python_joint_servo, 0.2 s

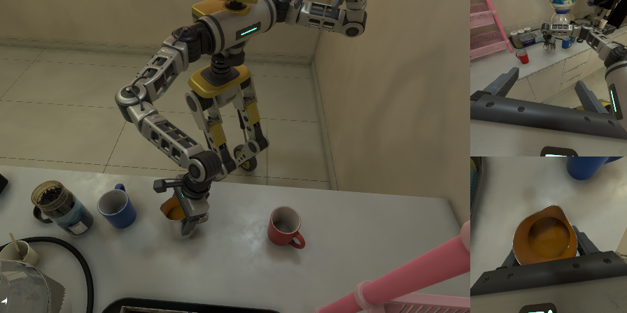R joints 85 66 -84 74 -115 99 109, 455 -553 59, -10 -40 -91, -97 23 1, 79. L joints 81 36 -17 123 -73 87 2, 312 67 396, 23 -87 -43, -96 -14 -22, 110. Torso joints 404. Camera 777 -654 749, -44 41 -80, 65 76 2
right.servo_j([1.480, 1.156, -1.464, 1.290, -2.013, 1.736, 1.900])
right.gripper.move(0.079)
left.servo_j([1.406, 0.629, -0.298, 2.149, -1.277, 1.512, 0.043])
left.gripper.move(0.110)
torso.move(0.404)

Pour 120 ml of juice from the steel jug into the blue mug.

right.servo_j([1.529, 1.187, -1.425, 1.312, -1.996, 1.777, 1.892])
right.gripper.move(0.069)
left.servo_j([1.406, 0.630, -0.296, 2.151, -1.275, 1.512, 0.044])
